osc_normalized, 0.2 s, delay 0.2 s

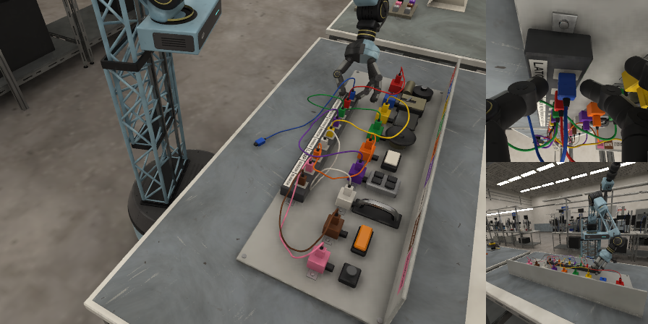R 704 -61 71, -9 -59 -80, 98 -20 3, 35, tips 0 -33 175, 30 72 179, 0 25 178, -30 77 179. Base. Camera 528 -1200 773, -13 71 -69, 98 18 0

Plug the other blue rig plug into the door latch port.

[0.003, 0.007, 0.042, 0.000, 0.000, 0.000, 0.55, 0.000, 0.000, 0.000, 0.000, 0.000, 0.000, 0.000, 0.000, 0.000, 0.000, -0.009, -0.003, 0.000, 0.000, 0.000]
